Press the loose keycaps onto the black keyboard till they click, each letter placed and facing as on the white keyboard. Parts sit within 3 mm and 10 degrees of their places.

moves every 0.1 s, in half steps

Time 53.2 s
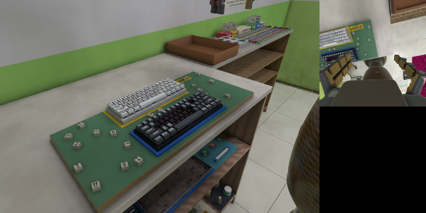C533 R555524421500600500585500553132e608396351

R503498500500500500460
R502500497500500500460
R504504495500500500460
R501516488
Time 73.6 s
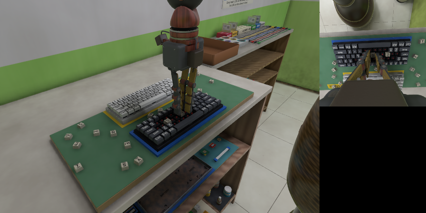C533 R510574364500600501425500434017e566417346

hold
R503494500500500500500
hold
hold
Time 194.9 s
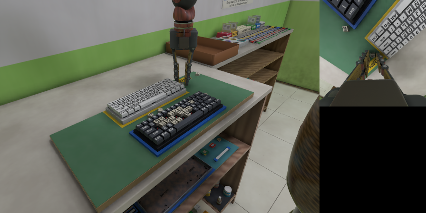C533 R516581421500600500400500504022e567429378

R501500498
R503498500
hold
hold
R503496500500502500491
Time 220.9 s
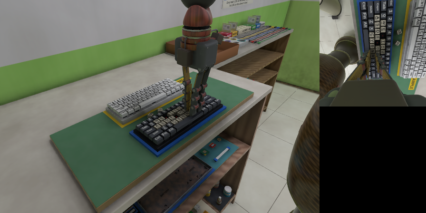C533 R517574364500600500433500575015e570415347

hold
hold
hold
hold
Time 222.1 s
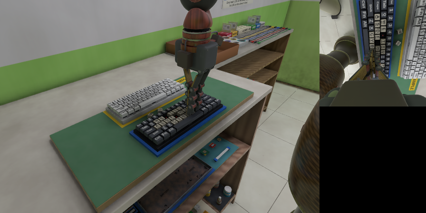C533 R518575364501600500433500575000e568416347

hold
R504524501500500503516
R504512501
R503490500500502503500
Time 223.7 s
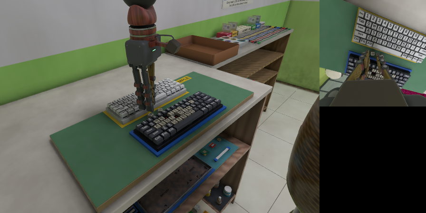C533 R487575370501600500546500589022e554426350

R502518501500502503500
R503504500
hold
hold
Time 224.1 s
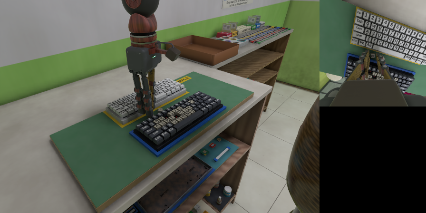C533 R487578370500600500547500588022e553427350

hold
R503504500
R503510500
R504512498
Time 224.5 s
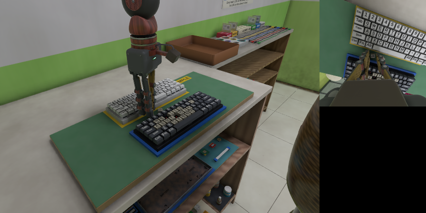C533 R487579370500600500547500588022e552428350

R501508498
R501504498
hold
hold
R503498500500502500491
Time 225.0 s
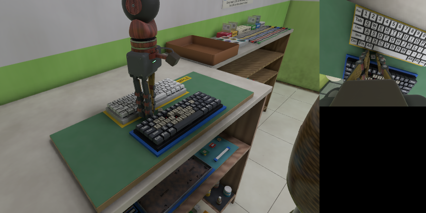C533 R487581370500600500547500588022e551429350

hold
hold
hold
hold
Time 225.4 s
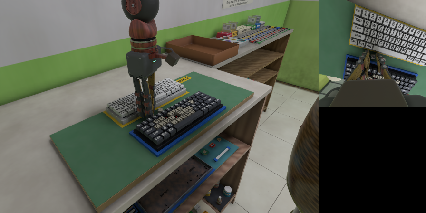C533 R487581370500600500547500588019e551429351

hold
hold
hold
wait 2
R503488500
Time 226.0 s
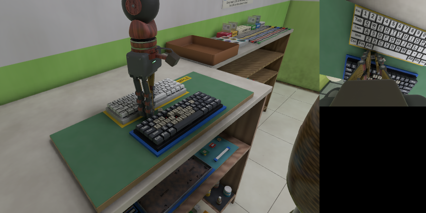C533 R487581370500600500547500588013e551429350

R503476500500498500500
R504456498500496500500
R507444495500492500500
R512450491500472500500
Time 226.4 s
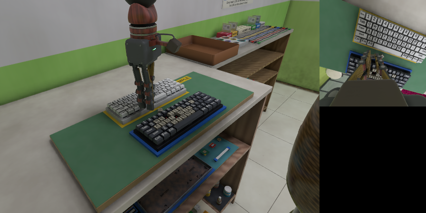C533 R487572369500600500542500591013e555424349

R518470486500450500500
R524486478500432500500
R529494472500420500500
R533496470501416498500
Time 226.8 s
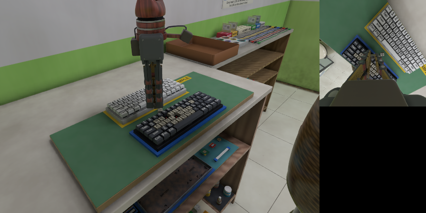C533 R493569364500600500489500599013e559420346

R533496470500416500500
R530498475500422500500
R525498481500432500500
R515504487500452500500
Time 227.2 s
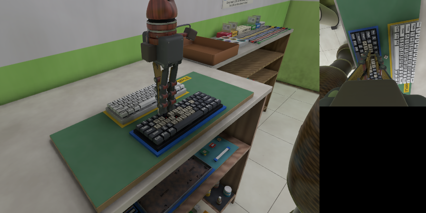C533 R498570360500600500439500579013e563418344

R508510493500474500500
R505514497
R503512500500498500500
R503508500
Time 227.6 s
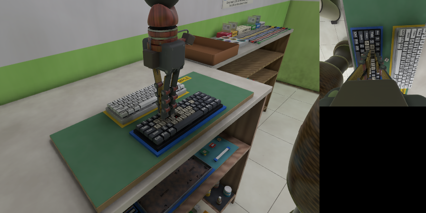C533 R499573359500600500433500574013e561419344

R503508500
R503506500
R503504500
R503500500
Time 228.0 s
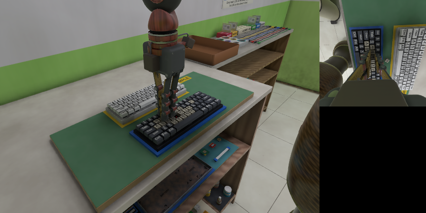C533 R499575359500600500433500574013e560420344

hold
hold
hold
R503498500500500500503
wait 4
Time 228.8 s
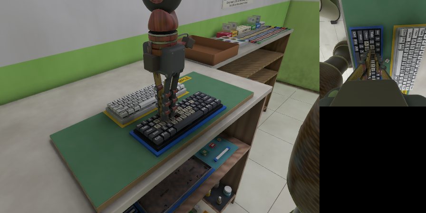C533 R499575359500600500433500574015e560420344

R504498498
hold
hold
hold
hold
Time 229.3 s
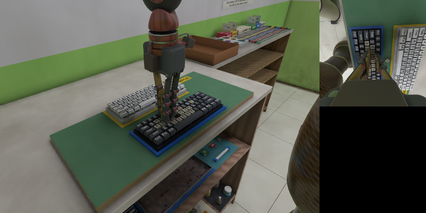C533 R499575359500600500433500574017e560420344

R503494500500500500483
R503492500
R505492504
R508496506
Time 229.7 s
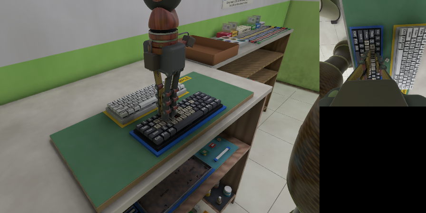C533 R499574360500600500433500574012e560420344

hold
hold
hold
hold
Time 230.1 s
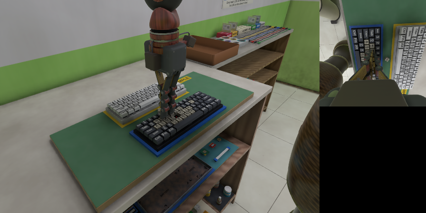C533 R499574360500600500433500574000e561420344

hold
hold
R503508500
R503518500
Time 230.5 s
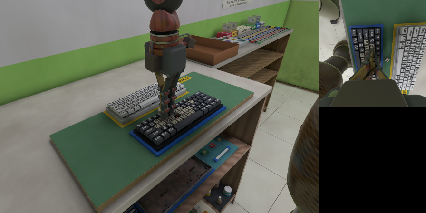C533 R499575360500600500433500574000e560421344

R503522500
R503528500
R503532500
hold
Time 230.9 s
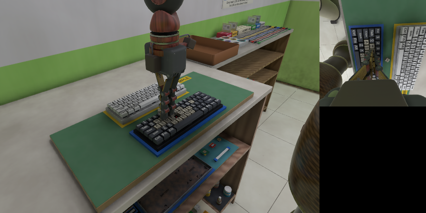C533 R499575360500600500433500574000e559422345

hold
R503524500500500500514
R503512500
R503490500
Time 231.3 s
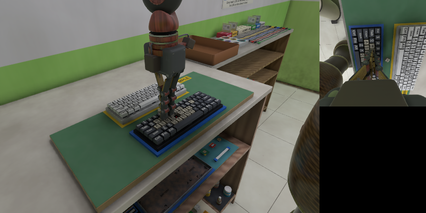C533 R499575360501600500433501574000e559422345

R504466501500496503500
R505458507500480503500
R502466517500460503500
R498484532502438501500
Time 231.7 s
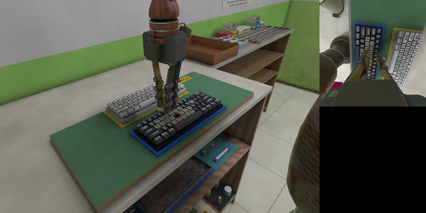C533 R499570362500600500422500563020e563418345

R490494545500422500500
R485498552500414500500
R488498551500414500500
R494500541502424501500
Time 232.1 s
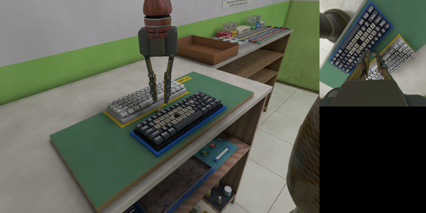C533 R496570374500600499400500499020e561420350

R497508530502438501500
R498522516502462501500
R499534507502484501500
R502532501502494501500
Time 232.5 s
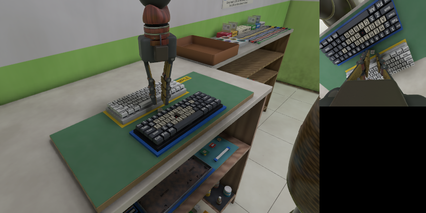C533 R495576377500600500403500475020e558424353

R503518500
R503504500
hold
hold
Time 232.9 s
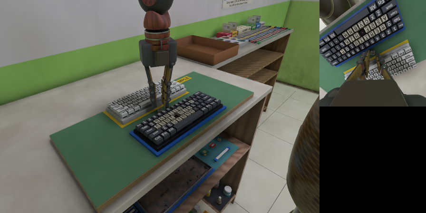C533 R495577377500600500403500474020e557425354

hold
R502500497
R502504497
R504508498
R503510500500502500500
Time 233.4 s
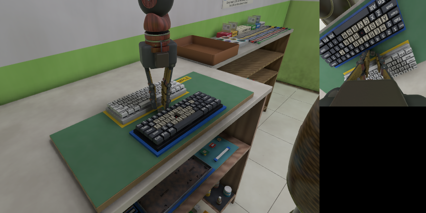C533 R495579377500600500403500474020e556426354

R503508500500514500500
R503504500500524500500
R503500500500518500500
hold
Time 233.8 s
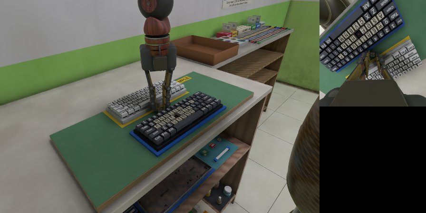C533 R495581377500600500401500485020e555427354

hold
R504498498500500500493
hold
hold
hold
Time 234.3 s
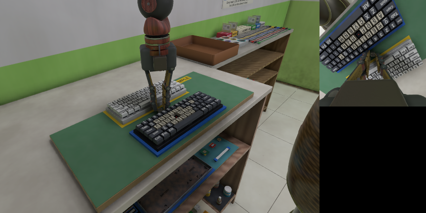C533 R495581377501600500401501487015e555427354

hold
hold
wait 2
R502488501
R503476500
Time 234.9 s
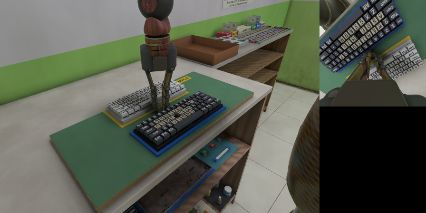C533 R495581377501600500401501487014e556427354

R504456498500504503500
R507444495500510500500
R514450485500528500500
R521470473500548500500
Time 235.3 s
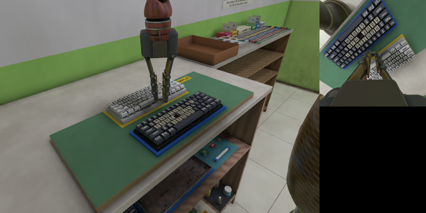C533 R496571376500600500400500497014e561421352

R532486459500568500500
R539494450498580499500
R541496448498580499500
R536498454500576500500
